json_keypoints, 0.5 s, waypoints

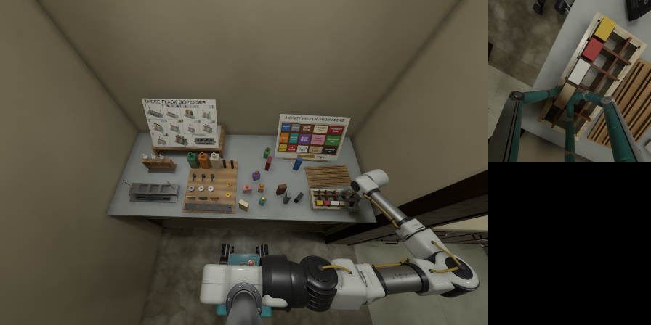R 405 -562 67, -2 0 -100, 100 0 -2, 14, tips 0 -27 199, 5 4 199, -5 4 199. Base. Camera 51 -10 1100, 50 2 -87, 3 -100 -1
{"arm": {"points": [406.9, -562.8, 187.1, 388.0, -562.2, 67.5, 421.6, -562.3, 66.9], "thumb": [0.0, -26.7, 199.2], "index": [4.9, 3.9, 198.6], "middle": [-5.3, 4.0, 198.8]}, "base": [0.0, 0.0, 0.000]}

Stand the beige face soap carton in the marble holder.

{"arm": {"points": [407.3, -563.0, 185.9, 378.1, -562.2, 66.5, 432.1, -562.5, 65.5], "thumb": [0.0, -41.9, 198.9], "index": [11.9, 7.9, 196.6], "middle": [-12.2, 8.0, 196.7]}, "base": [0.0, -0.1, 0.000]}
